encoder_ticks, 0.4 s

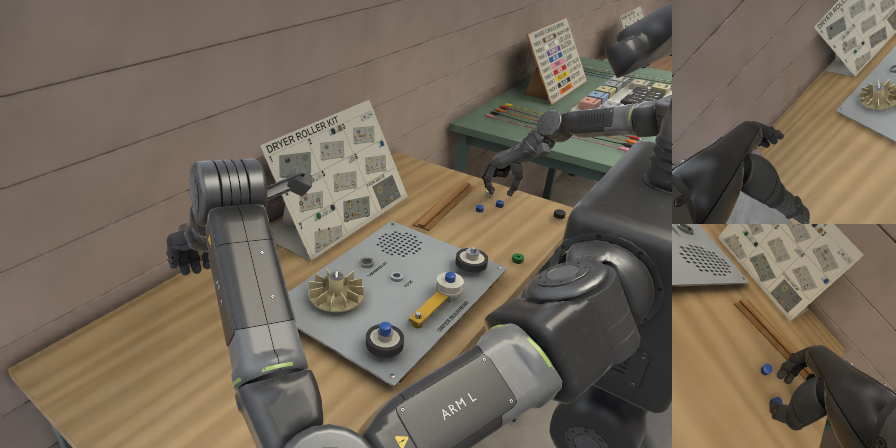R joints 84 84 -106 74 124 -39 -47, 434 -572 64, 0 1 -100, 95 32 0, 33, tips 15 23 124, 23 70 125, 7 71 125, -10 40 66, -22 39 59. L joints 59 73 -28 108 81 -86 14, 437 378 305, 0 0 -100, -97 25 0, 96, tips 15 12 123, 21 -106 124, 4 -106 125, -13 -107 122, -28 -104 102. Torso joints 358. Base. Camera -80 734 774, 55 -65 -52, -76 -65 -1
3007,2999,841,2887,3462,1606,1515,33,15,23,124,23,70,125,7,71,125,-10,40,66,-22,39,59,2715,2880,1724,3282,2975,1068,2208,96,15,12,123,21,-106,124,4,-106,125,-13,-107,122,-28,-104,102,358,0,0,2048

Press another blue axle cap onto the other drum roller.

2966,2962,846,2791,3542,1603,1438,33,15,22,124,23,71,125,7,71,125,-10,40,66,-21,39,59,2716,2880,1724,3282,2975,1068,2208,96,15,12,123,21,-106,124,4,-106,125,-13,-107,122,-28,-104,102,358,0,0,2048
